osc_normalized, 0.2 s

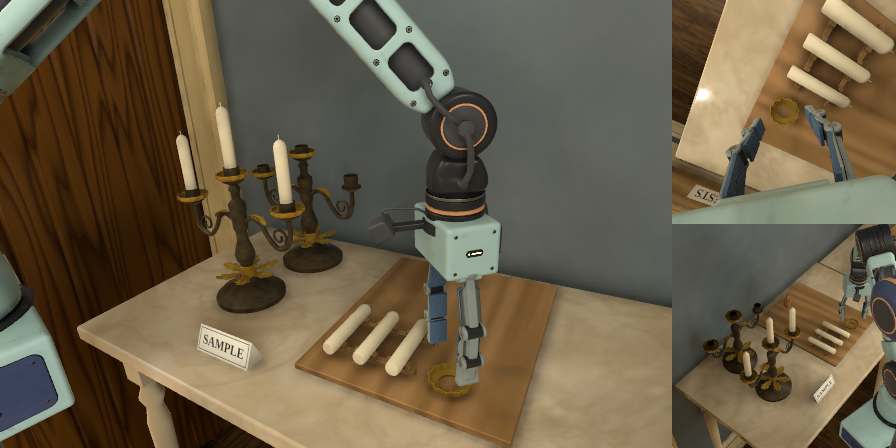R 473 -266 69, 0 0 -100, 52 86 0, 72. Camera 74 -523 428, 61 70 -37, 73 -68 -8

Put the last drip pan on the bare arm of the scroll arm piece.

[0.000, 0.000, 0.000, 0.003, 0.003, -0.006, -0.05]
